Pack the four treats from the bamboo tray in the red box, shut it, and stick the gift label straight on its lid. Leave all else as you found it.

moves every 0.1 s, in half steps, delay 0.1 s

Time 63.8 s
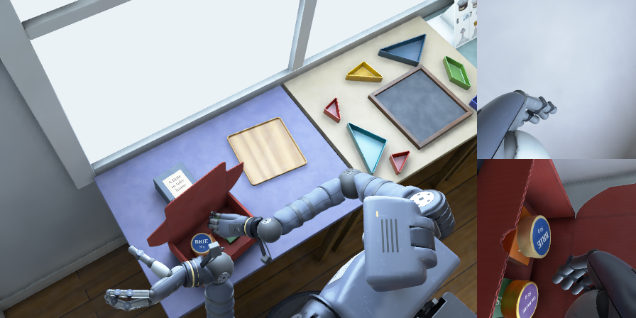C560 R498876403485576563402499478055t515511624i521581625m504582626r487583622l473584610e596840421 L442765329407482532527524593095t515508624i521399625m504398625r488398622l472399604e499852303

R493428496489518513500t500510500i500488500m500487500r500488500l499492499e483490501 L502524507484504524500t500497500i500501500m500499500r500506500
R490414491486522517500t500509500i500489500m500489500r500489500l500488500 L500528506479506527500t500486501i500506501m500503500r500506500l501505502
R491408489484524518500t500509500i500495500m500494500r500495500l500494500 L499528504477508526500t500496500i500503500m500504500r500503500l501501501
R493406489481526519500t500502500i500496500m500496500r500496500l500494500 L499526504475510525500t500497500i500503500m500505500r500503500l500503501
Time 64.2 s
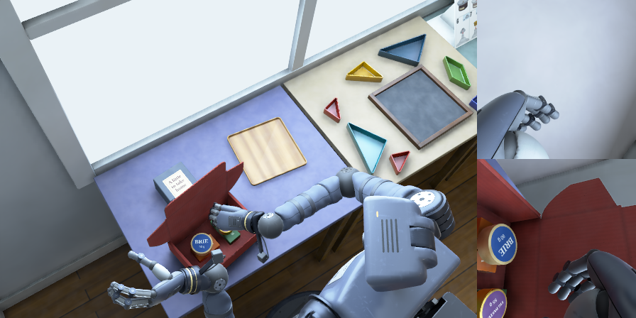C560 R496861402485580558401488491027t515525624i521567626m504567626r487567622l472571609e594839421 L442770330412471539525541588075t515495625i521408626m504405625r488408622l472406608e504855286

R493404489481526519500t500503500l500497500 L499524504474510523500i500501499m500504500l500502501
R492404491483526520500i500497499m500498499 L499522504472512520500t500485499i500506500m500504500
R492406493483526520500t501507499i500495499m500498499e457484484 L497522503472514520500t500501500i500501500m500502500
R491408495483526520500t500501500i499500500m500500499e453480483 L497520501471516518500t500503500i500499500
